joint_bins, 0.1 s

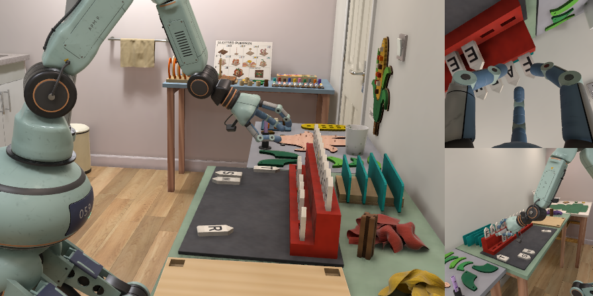R joints -29 20 127 -144 42 127, 522 209 882, 86 8 -50, 37 57 73, 39, tips 0 -27 146, 24 14 147, -24 14 147. Torso joints 156. Base. Camera 527 -1133 1204, -12 95 -27, 99 13 2

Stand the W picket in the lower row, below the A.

130 122 134 125 120 95 70 128 128 128 128 128 128 128 128 128 128 128 128 128
